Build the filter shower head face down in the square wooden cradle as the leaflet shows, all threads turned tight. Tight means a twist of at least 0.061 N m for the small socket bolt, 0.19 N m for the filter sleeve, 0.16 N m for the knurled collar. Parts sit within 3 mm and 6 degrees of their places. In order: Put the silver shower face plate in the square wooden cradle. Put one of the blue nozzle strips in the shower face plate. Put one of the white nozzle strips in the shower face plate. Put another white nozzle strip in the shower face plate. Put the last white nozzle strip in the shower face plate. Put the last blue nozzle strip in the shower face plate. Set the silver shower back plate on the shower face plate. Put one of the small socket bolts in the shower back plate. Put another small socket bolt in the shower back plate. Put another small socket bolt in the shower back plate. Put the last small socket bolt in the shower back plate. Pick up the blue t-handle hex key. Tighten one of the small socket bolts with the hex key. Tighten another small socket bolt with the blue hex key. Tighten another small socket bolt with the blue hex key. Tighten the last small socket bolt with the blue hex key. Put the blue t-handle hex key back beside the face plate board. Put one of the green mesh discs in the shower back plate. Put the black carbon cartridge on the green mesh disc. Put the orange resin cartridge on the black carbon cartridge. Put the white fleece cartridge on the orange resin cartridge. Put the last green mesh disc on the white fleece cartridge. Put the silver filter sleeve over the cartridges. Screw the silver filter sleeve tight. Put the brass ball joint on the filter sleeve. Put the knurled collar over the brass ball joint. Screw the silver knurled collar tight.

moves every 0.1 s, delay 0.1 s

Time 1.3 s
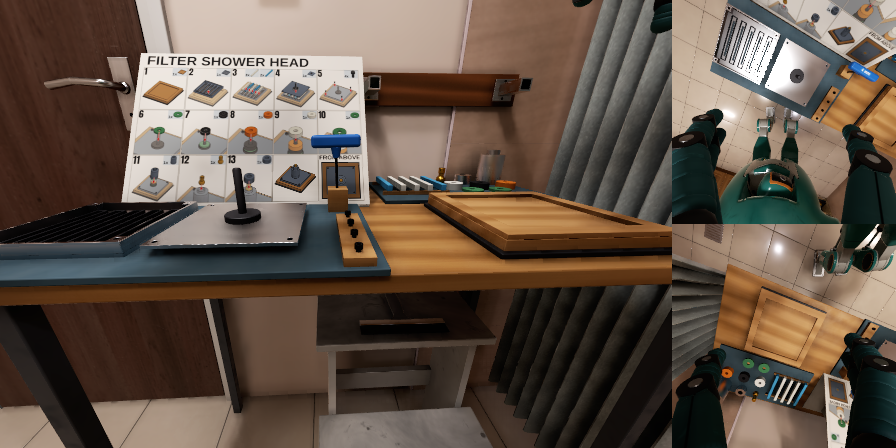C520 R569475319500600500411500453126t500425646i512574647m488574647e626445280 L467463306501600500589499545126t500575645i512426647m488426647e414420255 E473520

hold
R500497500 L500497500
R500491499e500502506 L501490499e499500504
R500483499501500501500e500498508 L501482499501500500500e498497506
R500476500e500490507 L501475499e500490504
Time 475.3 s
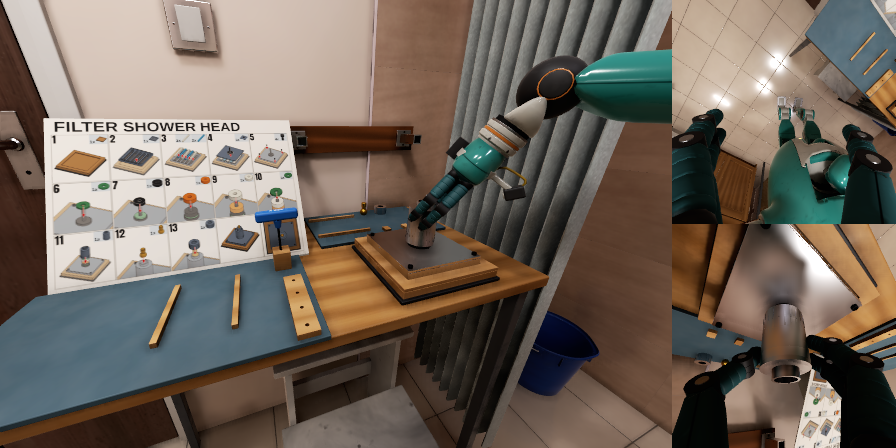C522 R541542354453584527450500413044t500470645i512531646m488530647e627495291 L426469225505600506558492581126t500575645i512426647m488426647e406435153 E448522

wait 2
Rt500508498i500493499m500493499
Rt500499500i500499500m500499500
Rt500499500i500501500m500501500
Rt500498500i500503500m500503500
Rt500497500i500504500m500504500
Rt500495500i500505500m500505500
Ri500503500
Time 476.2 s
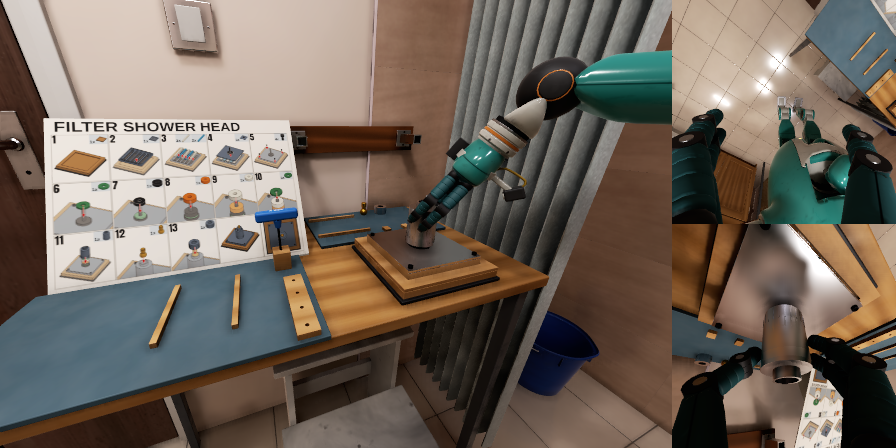C522 R541543354453584527450500413050t500467645i512534647m488533647e627495291 L426469225505600506558492581126t500575645i512426647m488426647e406435153 E448522

Ri500501500m500502500
R499499500497500495500
R497497501492500486500
R496496502488500480500
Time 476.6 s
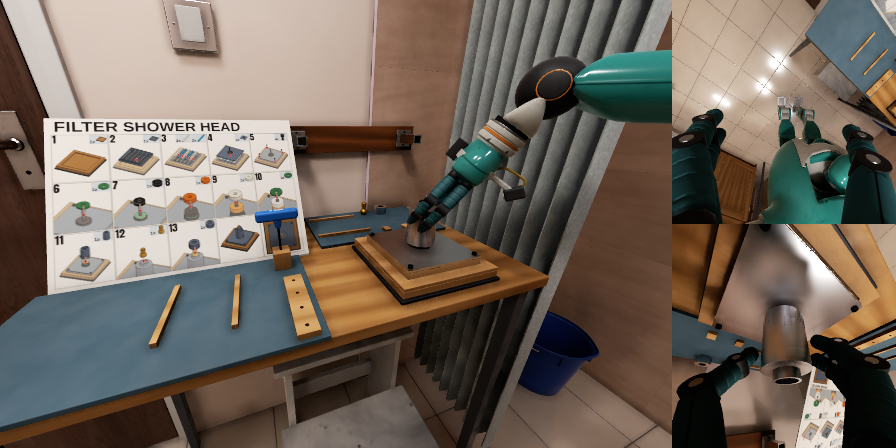C522 R541543354455586526450500414057t500463645i512537647m488537647e627494293 L426469225504600506558492581126t500575645i512426647m488426647e406435153 E448522

R496496502487500478500
R497496501487499478500
R497496501487499478500
R498496501490500482500
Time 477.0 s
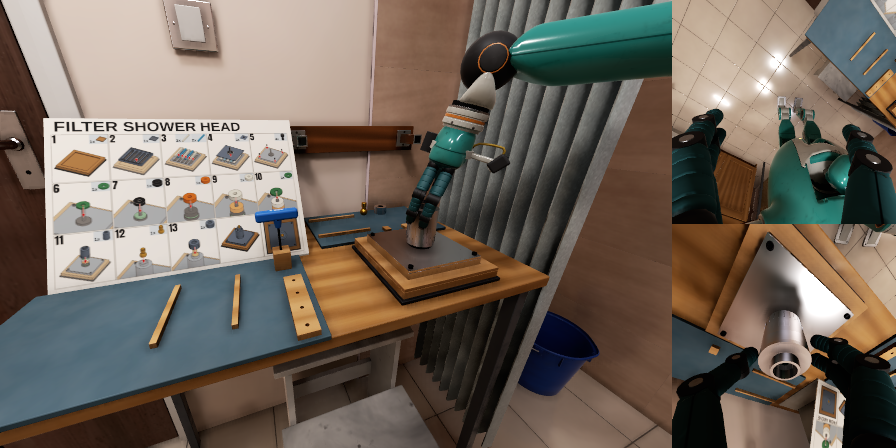C522 R540541354484598509450500413057t500463645i512537647m488537647e616478313 L426469225504600506558492581126t500575645i512426647m488426647e406435153 E448522

R499497501
hold
R501500500500500500500
hold
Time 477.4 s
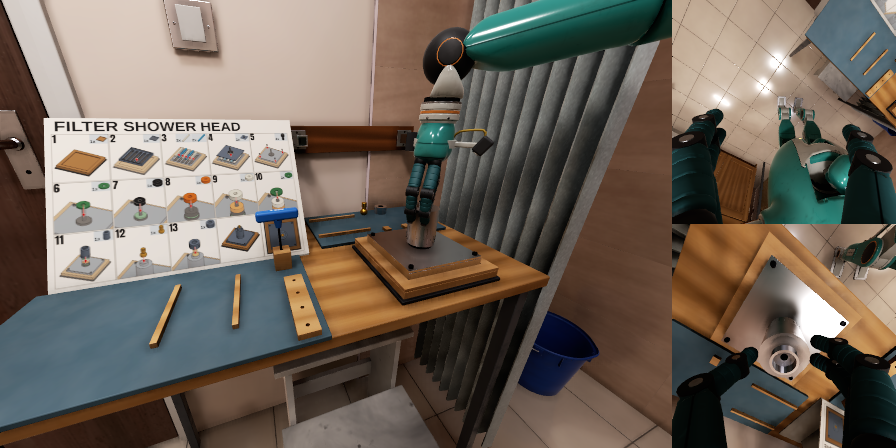C522 R540540354500600501450500414057t500463645i512537647m488537647e607468321 L426469225505600506558492581126t500575645i512426647m488426647e406435153 E448522

hold
R500500500499500500500
R501499501t500504500i500496500m500496500
Rt500505500i500495500m500495500
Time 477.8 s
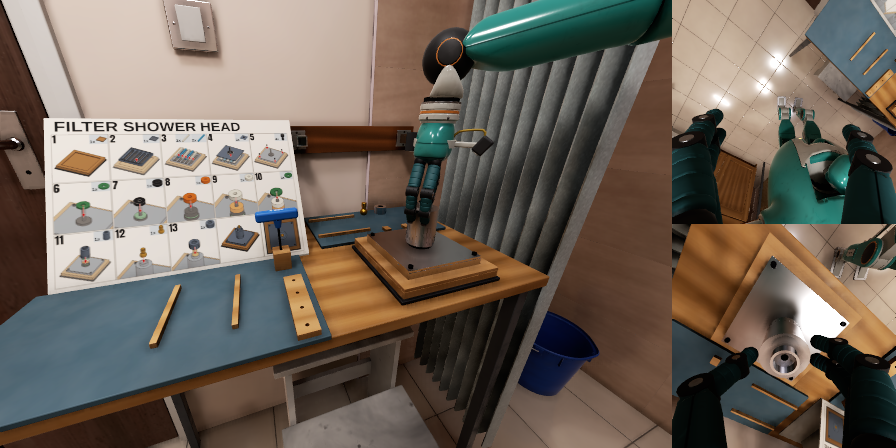C522 R540540354500600500450500414057t500463645i512537647m488537647e606468321 L426469225505600506558492581126t500575645i512426647m488426647e406435153 E448522

Ri500495500m500495500
Rt500505500i500495500m500494500
Rt500505500i500499500m500494500
Rt500505500m500499500
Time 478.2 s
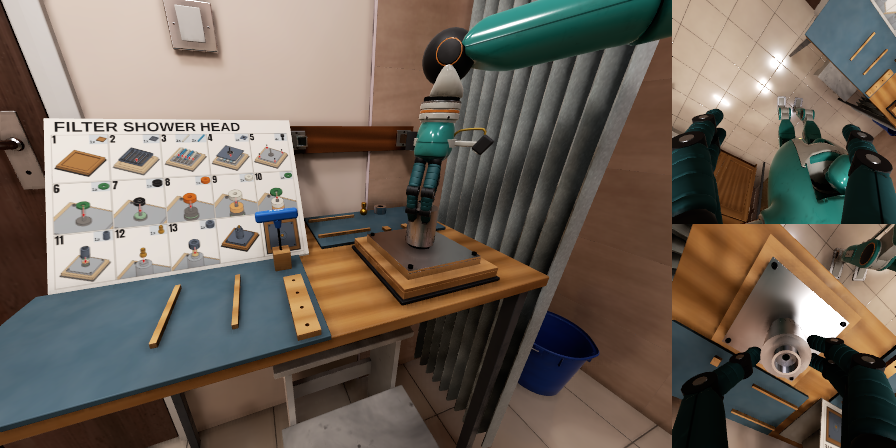C522 R540539355500600500450500414047t500468645i512532647m488532647e606468321 L426469225505600506558492581126t500575645i512426647m488426647e406435153 E448522

Rt500507499i500494499m500494499
Rt500515496i500486497m500487497
R500500500500504500500t500521493i500481495m500481495
R500500500500523500500
R500500500499543499500t500522493i500481496m500481495e498496501
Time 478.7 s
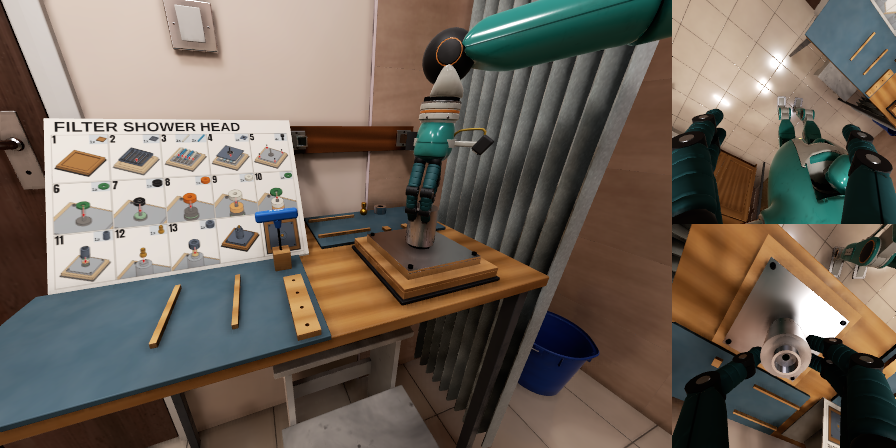C522 R541540355500600500444500417043t500470645i512531646m488530647e606468321 L426469225505600506558492581126t500575645i512426647m488426647e406435153 E448522

R500500499499553499500
R500500499499555500500
R500500499499555500500e501498499
R500500500499555500500
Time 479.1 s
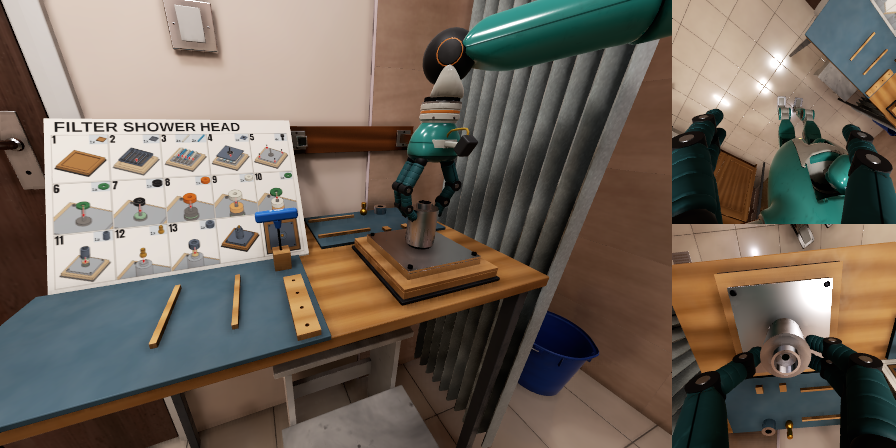C522 R541540354500600500402500479042t500470645i512531647m488530647e606468321 L426469225505600506558492581126t500575645i512426647m488426647e406435153 E448522

R500500500499555500500
R499500500499555500500
R499500500499555500500e498497501
R499500500499555500500
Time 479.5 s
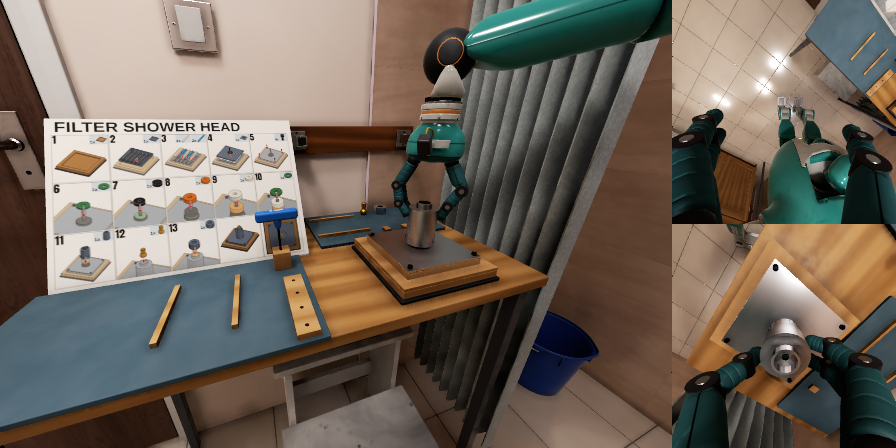C522 R541540354500600500418500557042t500470645i512530647m488529647e606467321 L426469225504600506558492581126t500575645i512426647m488426647e406435153 E448522

R499500500499555500500
R499500501499555500500
R499500501499555500500e497495501
R499500501498555500500
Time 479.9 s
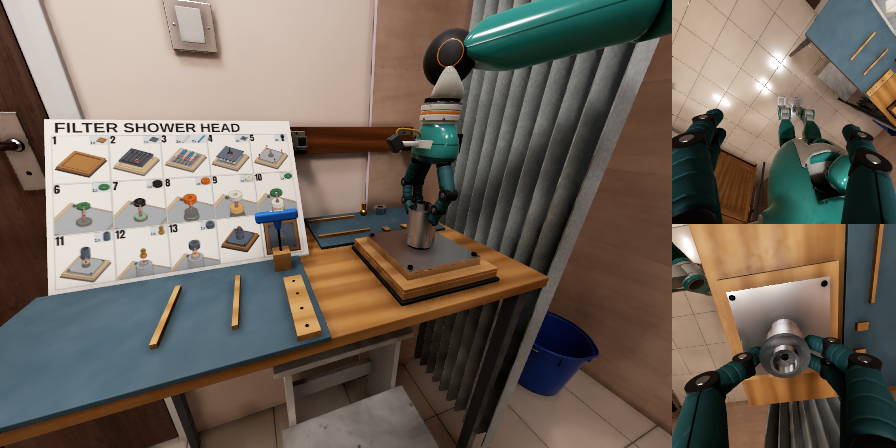C522 R541540354500600500484500599042t500470645i512530647m488529647e606467321 L426469225505600506558492581126t500575645i512426647m488426647e406435153 E448522

R499500501498555500500
R499500501499555500500
R499500501499555499500
R499500501499555499500
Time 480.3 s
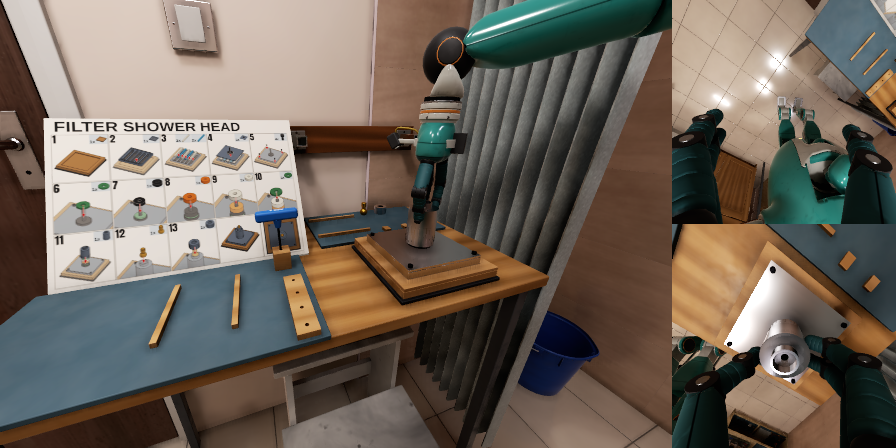C522 R540540354500600500561500579042t500470645i512530647m488529647e606465321 L426469225504600506558492581126t500575645i512426647m488426647e406435153 E448522

R499500502499556500500e498496501
R500500502499552501500
R500500502499533501500
Rt500518495i500487497m500487497
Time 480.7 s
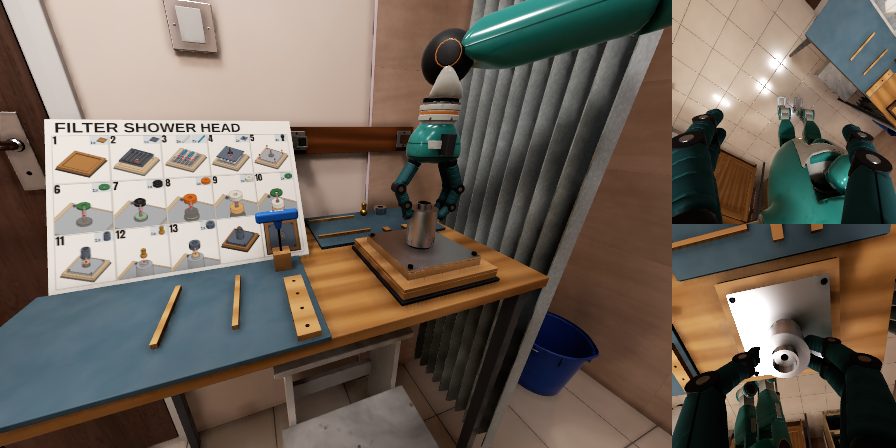C522 R540540354500600500599500515042t500470646i512530647m488529647e605465322 L426469225504600506558492581126t500575645i512426647m488426647e406435153 E448522

Rt500506499i500495499m500495499
Rt500499500i500501500m500501500
Rt500498500i500502500m500502500
Rt500497500i500503500m500503500
Rt500496500i500504500m500504500
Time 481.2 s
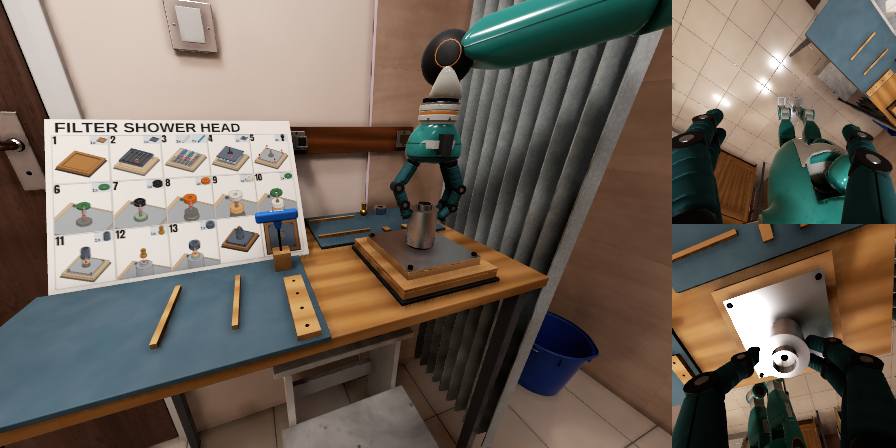C522 R540540354500600500599500511047t500467646i512532647m488531647e605465322 L426469225505600506558492581126t500575645i512426647m488426647e406435153 E448522

R500500500500500500500m500504500
hold
R500500500500496500500
R500500500500476500500
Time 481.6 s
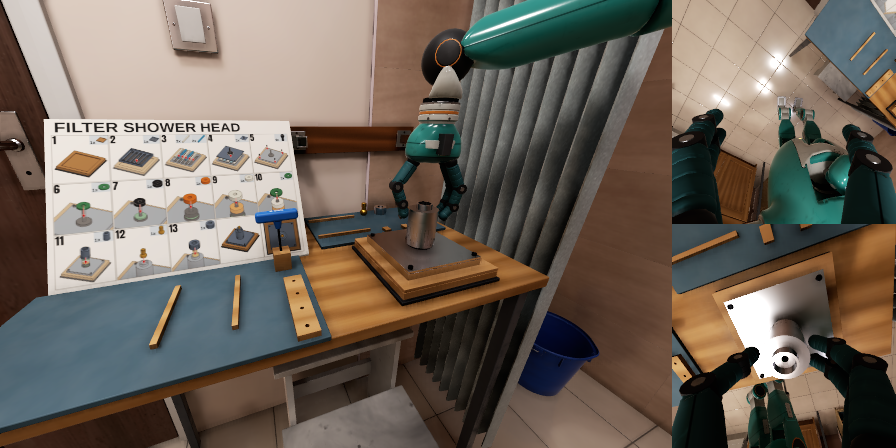C522 R540540354500600500599500511054t500464646i512535647m488535647e605465322 L426469225505600506558492581126t500575645i512426647m488426647e406435153 E448522

R500500499501456500500e499498500
R501500499501446500500
R501500499501444500500
R500500500501443501500
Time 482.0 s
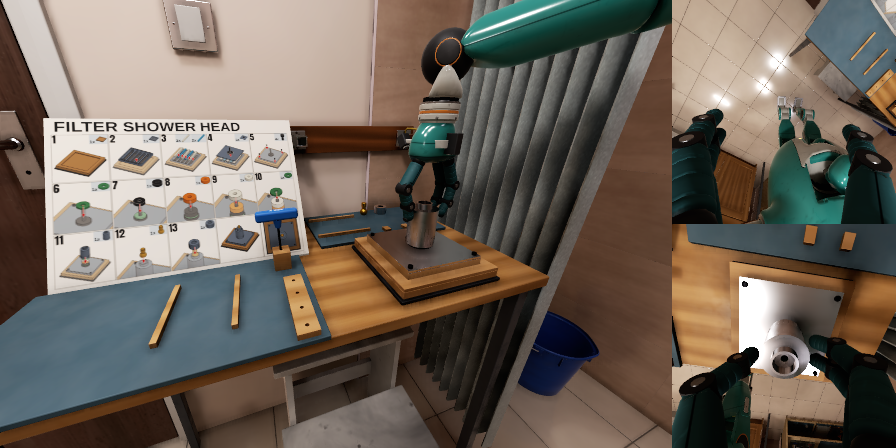C522 R540540354501600500580500560054t500463646i512535647m488536647e605464322 L426469225505600506558492581126t500575645i512426647m488426647e406435153 E448522

R500501500501443501500
R501500500501443500500e500500500
R500500500501443500500
R500500500501444500500
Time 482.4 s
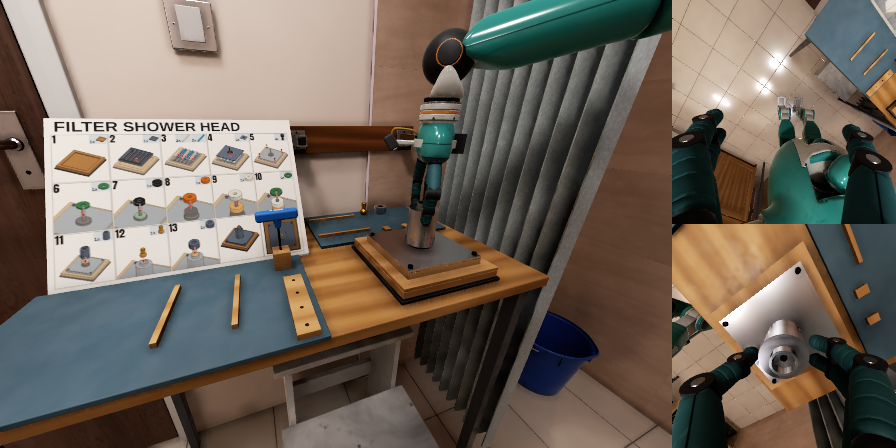C522 R540540354500600500508500600054t500463646i512535647m488536647e606466321 L426469225505600506558492581126t500575645i512426647m488426647e406435153 E448522

R500500500501444500500
R501500500501443501500e501500499
R501500500501443501500
R500500501501444500500
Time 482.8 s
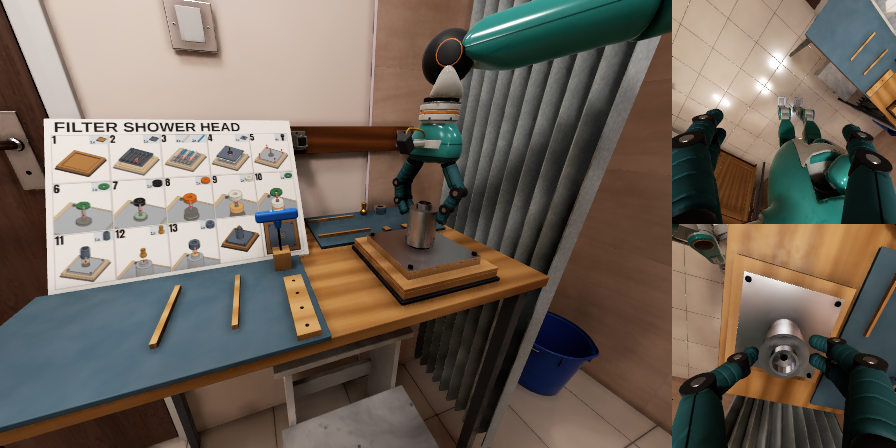C522 R541540354500600500431500572054t500463646i512535647m488536647e606466321 L426469225505600506558492581126t500575645i512426647m488426647e406435153 E448522

R499500501501444500500
R500500501501443500500
R500500500501443500500e500500500
R500500500501443500500
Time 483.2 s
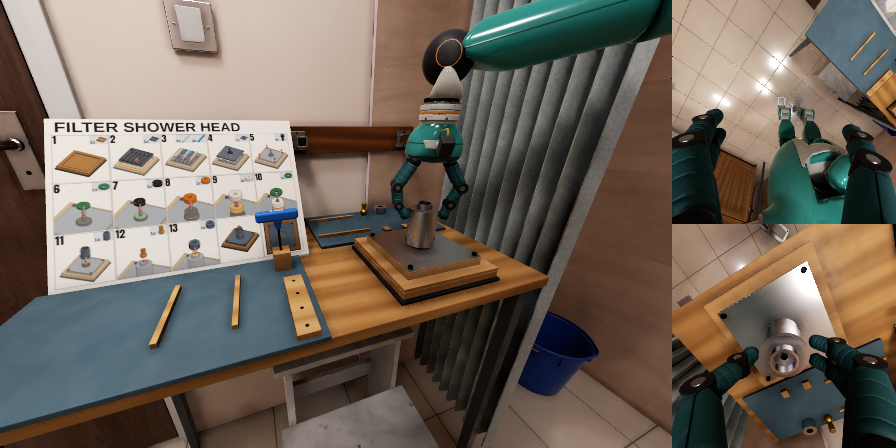C522 R541540355500600500400500498055t500463646i512535647m488536647e606467321 L426469225505600506558492581126t500575645i512426647m488426647e406435153 E448522

R500500500501444500500
R500500501501444501500e500501500
R500500500501443501500
R500500500501443500500
